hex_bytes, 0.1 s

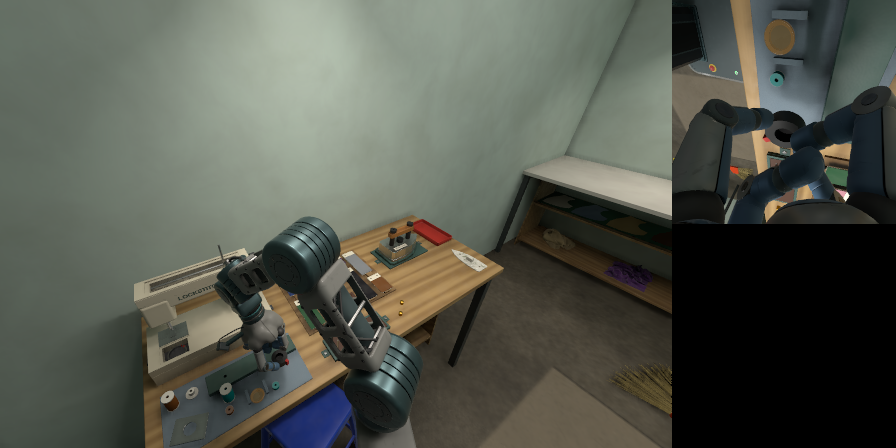R -159 710 438, 29 95 -7, 18 1 98, 38, tips 0 -28 157, 21 0 125, 0 28 158, 23 0 98. Base. Camera 803, 0 54 84, 100 0 0

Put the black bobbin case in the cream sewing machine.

8BB7E779F7AD8296ADDB0800800800800800800800800800800800800800800800
